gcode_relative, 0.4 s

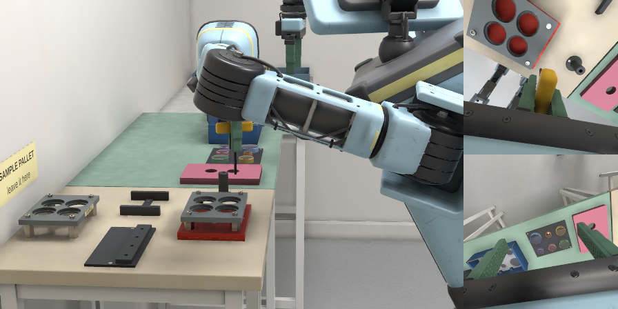R 375 -398 247, 0 0 -100, 0 100 0, 110. L 440 5 143, 0 0 -100, 42 -91 0, 15. Base. Camera 127 1398 511, 22 -94 -26, -98 -22 -2

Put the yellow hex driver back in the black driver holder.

T2 G91 G1 X17.8 Y-31.5 Z0.4 A0.1 B0.2 C50.1 S0.4
